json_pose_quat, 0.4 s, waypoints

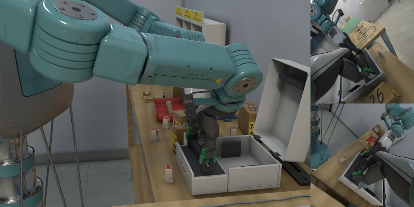R 505 -24 99, 0 0 -100, -35 94 0, 0, tips 16 36 124, 16 58 125, 7 45 63. L 457 98 98, 1 -1 -100, -39 92 -2, 1, tips 15 -35 124, 16 -56 125, 7 -45 63. Base. Camera 554 -715 422, -22 93 -30, 97 22 -2
{"right": {"position": [0.505, -0.024, 0.099], "rotation": [0.000, -0.179, 0.984, 0.002], "gripper": 0.000, "thumb": [0.016, 0.036, 0.124], "index": [0.016, 0.058, 0.125], "middle": [0.007, 0.045, 0.063]}, "left": {"position": [0.457, 0.098, 0.098], "rotation": [0.004, -0.200, 0.980, -0.008], "gripper": 0.001, "thumb": [0.015, -0.035, 0.124], "index": [0.016, -0.056, 0.125], "middle": [0.007, -0.045, 0.063]}, "base": [0.000, 0.000, 0.000]}

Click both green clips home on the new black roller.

{"right": {"position": [0.505, -0.024, 0.098], "thumb": [0.019, 0.060, 0.114], "index": [0.020, 0.035, 0.114], "middle": [0.007, 0.045, 0.064]}, "left": {"position": [0.457, 0.098, 0.097], "rotation": [0.004, -0.204, 0.979, -0.008], "gripper": 0.000, "thumb": [0.018, -0.059, 0.114], "index": [0.020, -0.033, 0.114], "middle": [0.007, -0.045, 0.064]}}
